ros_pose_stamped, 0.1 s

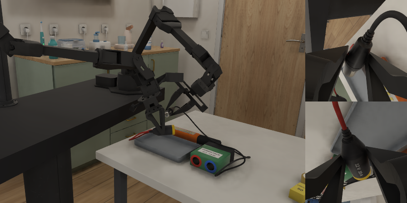R 455 23 70, 44 8 -89, -51 84 -18, 27. L 399 193 65, -57 -46 -68, 70 16 -69, 22. Camera 783 -650 371, -45 84 -28, 88 48 3
right_pose: {position: {x: 0.4548, y: 0.0227, z: 0.0704}, orientation: {x: -0.283, y: 0.931, z: -0.027, w: 0.228}}
right_gripper: {position: 0.0270}
left_pose: {position: {x: 0.3992, y: 0.1933, z: 0.0653}, orientation: {x: -0.525, y: -0.752, z: 0.383, w: 0.113}}
left_gripper: {position: 0.0224}

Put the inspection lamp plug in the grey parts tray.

right_pose: {position: {x: 0.4584, y: 0.0121, z: 0.0664}, orientation: {x: -0.220, y: 0.952, z: -0.020, w: 0.213}}
right_gripper: {position: 0.0165}
left_pose: {position: {x: 0.4037, y: 0.1777, z: 0.0658}, orientation: {x: -0.503, y: -0.778, z: 0.367, w: 0.084}}
left_gripper: {position: 0.0124}
